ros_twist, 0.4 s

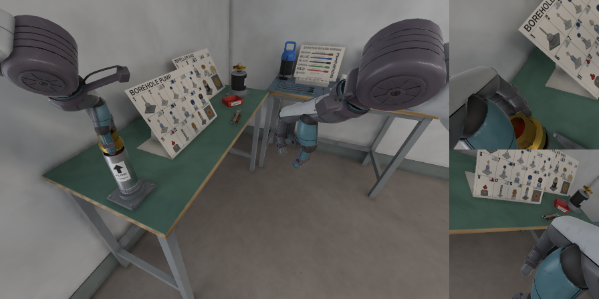R 617 -125 211, -1 1 -100, 90 43 0, 16, tips 21 33 153, 23 84 155, 9 54 93. L 645 344 212, 1 -1 -100, -81 -58 0, 50, tips 20 -20 153, 34 -91 155, 9 -91 155. Base. Camera 252 7 493, 80 6 -60, 7 -100 0

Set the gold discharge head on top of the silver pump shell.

right_twist: {linear: {x: 0.000, y: 0.000, z: 0.000}, angular: {x: 0.00, y: 0.00, z: 0.00}}
right_gripper: {position: 0.015}
right_thumb: {thumb_x: 0.000, thumb_y: 0.000, thumb_z: 0.000}
right_index: {index_x: 0.000, index_y: 0.000, index_z: 0.000}
right_middle: {middle_x: 0.000, middle_y: 0.000, middle_z: 0.000}
left_twist: {linear: {x: -0.001, y: 0.001, z: -0.022}, angular: {x: 0.00, y: 0.00, z: 0.00}}
left_gripper: {position: 0.035}
left_thumb: {thumb_x: 0.000, thumb_y: 0.000, thumb_z: 0.000}
left_index: {index_x: 0.000, index_y: 0.000, index_z: 0.000}
left_middle: {middle_x: 0.000, middle_y: 0.000, middle_z: 0.000}
cmd_vel: {linear: {x: 0.000, y: 0.000}, angular: {z: 0.000}}
